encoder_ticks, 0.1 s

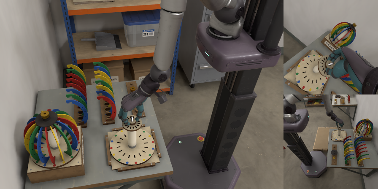R joints -27 56 1 114 27 -29 -8, 481 196 181, 1 0 -100, 99 14 1, 25, tips 14 26 124, 24 66 125, 6 66 125, -10 43 56, -22 42 51. Torso joints 925. Base. Camera 593 923 991, -15 -72 -67, -98 19 1
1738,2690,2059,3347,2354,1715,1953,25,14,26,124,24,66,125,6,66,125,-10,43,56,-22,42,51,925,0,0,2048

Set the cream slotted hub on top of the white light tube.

1739,2688,2059,3349,2353,1717,1953,27,14,24,124,24,68,125,6,68,125,-10,42,56,-22,42,51,924,0,0,2048
